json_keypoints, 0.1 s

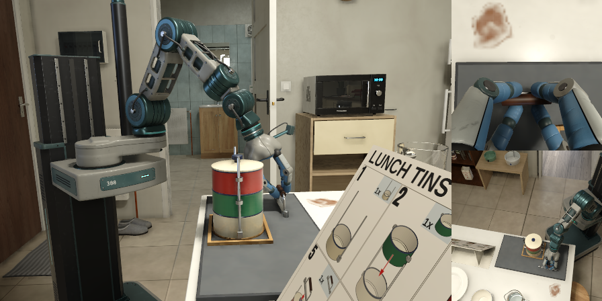R 539 312 71, 33 27 -91, 11 -96 -24, 26, tips 0 -22 159, 21 0 160, 0 23 159, -22 0 159. Camera 1129 -415 349, -73 66 -18, 67 74 -3
{"arm": {"points": [499.4, 279.7, 179.3, 536.5, 333.6, 76.1, 541.5, 289.6, 65.1], "thumb": [0.0, -22.1, 159.2], "index": [21.4, 0.0, 159.6], "middle": [0.0, 22.6, 159.3], "ring": [-21.6, 0.0, 159.3]}}

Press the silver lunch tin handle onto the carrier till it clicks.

{"arm": {"points": [499.6, 279.7, 178.2, 537.6, 324.1, 72.5, 540.5, 298.8, 66.2], "thumb": [0.0, 5.3, 140.5], "index": [-16.9, 0.0, 129.8], "middle": [0.0, -16.9, 130.1], "ring": [14.4, 0.0, 131.5]}}
